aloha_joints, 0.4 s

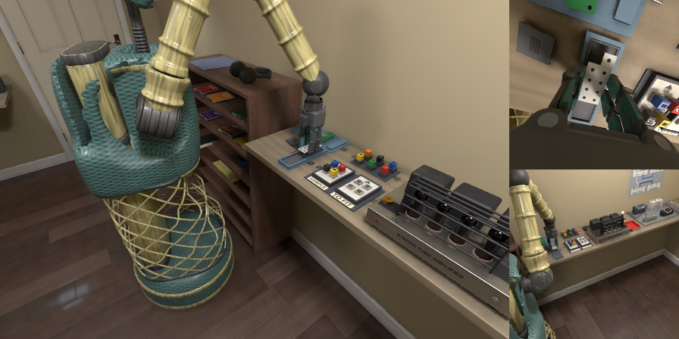R joints 156 -5 -11 125 18 -33 -42, 588 -278 49, 0 0 -100, 34 -94 0, 38. Torso joints 524. Base. Camera 176 -1065 548, 20 79 -58, 97 -26 -2
[2.718, -0.096, -0.187, 2.187, 0.310, -0.571, -0.738, 0.34, 0.524, 0.000, 0.000, 0.000]

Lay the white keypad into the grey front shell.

[2.712, -0.094, -0.187, 2.192, 0.309, -0.561, -0.739, 0.30, 0.524, 0.000, 0.000, 0.000]
